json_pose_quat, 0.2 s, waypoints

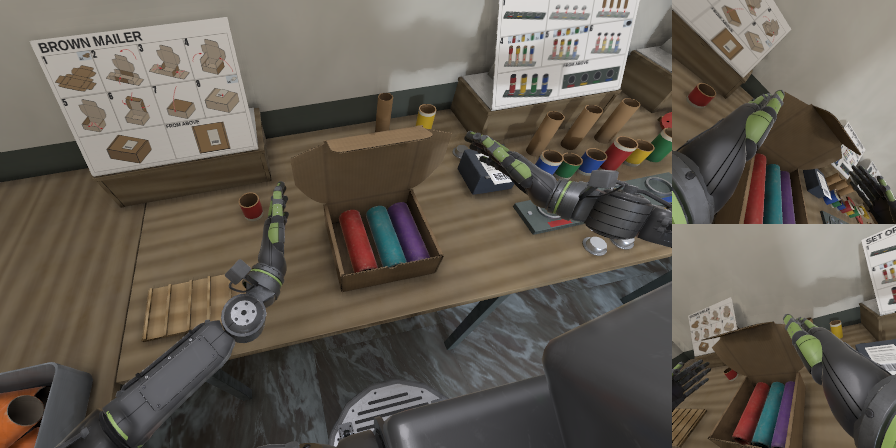R 435 -147 239, 28 85 -45, 95 -19 23, 29, tips 55 104 75, 26 143 97, 4 153 102, -18 145 97, -40 123 85. L 451 146 211, 35 -94 0, -94 -35 0, 29, tips 55 -104 74, 27 -143 97, 5 -153 102, -18 -144 98, -40 -123 85. Base. Camera 82 173 686, 58 -10 -81, -21 -98 -3
{"right": {"position": [0.435, -0.147, 0.239], "rotation": [0.249, -0.622, -0.583, -0.459], "gripper": 0.029, "thumb": [0.055, 0.104, 0.075], "index": [0.026, 0.143, 0.097], "middle": [0.004, 0.153, 0.102], "ring": [-0.018, 0.145, 0.097], "little": [-0.040, 0.123, 0.085]}, "left": {"position": [0.451, 0.146, 0.211], "rotation": [0.403, 0.582, -0.404, 0.580], "gripper": 0.029, "thumb": [0.055, -0.104, 0.074], "index": [0.027, -0.143, 0.097], "middle": [0.005, -0.153, 0.102], "ring": [-0.018, -0.144, 0.098], "little": [-0.040, -0.123, 0.085]}, "base": [0.000, 0.000, 0.000]}

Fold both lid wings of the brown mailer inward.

{"right": {"position": [0.445, -0.154, 0.236], "rotation": [0.286, -0.630, -0.524, -0.497], "thumb": [0.056, 0.103, 0.075], "index": [0.027, 0.144, 0.096], "ring": [-0.018, 0.144, 0.098], "little": [-0.040, 0.122, 0.086]}, "left": {"position": [0.471, 0.148, 0.218], "rotation": [0.401, 0.583, -0.402, 0.581], "ring": [-0.017, -0.145, 0.098]}}
